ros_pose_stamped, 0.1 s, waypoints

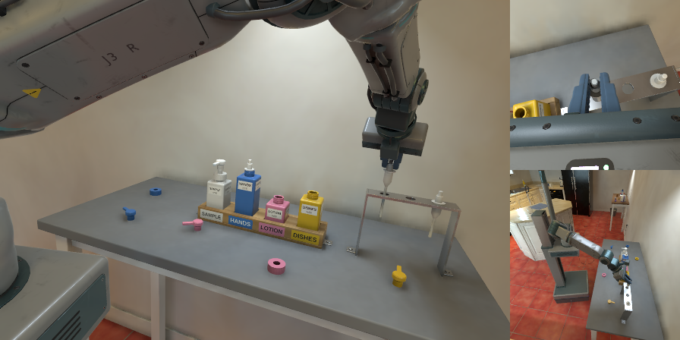R 504 -596 235, 66 -30 -69, -42 -91 -1, 12. Base. Camera -173 -338 367, 96 7 -26, 9 -99 8
pose: {position: {x: 0.5040, y: -0.5961, z: 0.2355}, orientation: {x: 0.897, y: -0.200, z: 0.386, w: 0.083}}
gripper: {position: 0.0124}
base: {forward: 0.0000, left: 0.0000, turn_left: 0.000}

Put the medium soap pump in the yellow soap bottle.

pose: {position: {x: 0.5064, y: -0.5897, z: 0.3075}, orientation: {x: 0.897, y: -0.200, z: 0.386, w: 0.083}}
gripper: {position: 0.0000}
base: {forward: 0.0007, left: 0.0000, turn_left: 0.000}
